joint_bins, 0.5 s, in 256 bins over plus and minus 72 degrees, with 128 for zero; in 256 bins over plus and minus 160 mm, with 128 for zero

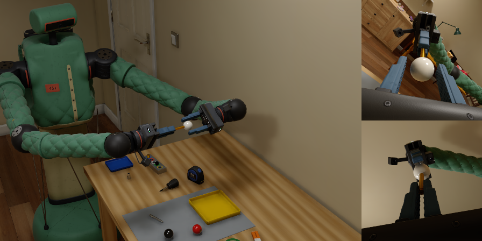R joints 80 0 -56 47 139 -62 55, 979 283 359, -17 98 -2, -59 -12 -80, 8. L joints 66 40 -32 65 -47 80 -30, 967 356 357, 12 -99 -7, -83 -14 55, 47. Torso joints 586. Camera 2347 -206 1117, -84 32 -44, 37 93 -2

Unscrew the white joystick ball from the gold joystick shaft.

128 128 129 128 126 128 200 1 120 123 144 132 119 126 54 110 127
